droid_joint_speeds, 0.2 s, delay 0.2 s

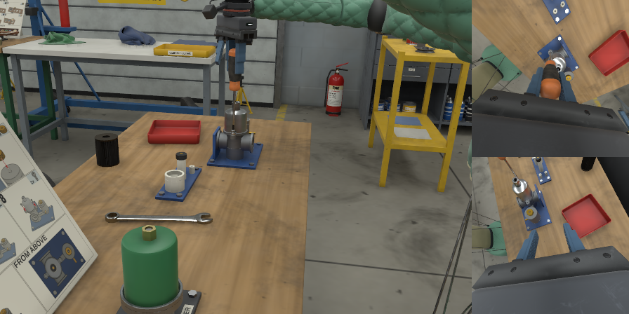R joints 96 55 -91 93 -52 69 123, 836 -247 226, -1 66 -75, 100 1 0, 50. L joints 121 26 -113 102 116 -77 117, 737 0 256, 0 0 -100, 75 -66 0, 29. Torso joints 565. Camera 399 1098 467, 27 -89 -36, -95 -30 2

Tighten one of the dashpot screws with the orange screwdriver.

[0.00, 0.00, 0.00, 0.00, 0.00, 0.00, 0.00, 0.54, -0.14, 0.06, 0.17, 0.03, -0.14, -0.11, -1.13, 1.00, -0.001]
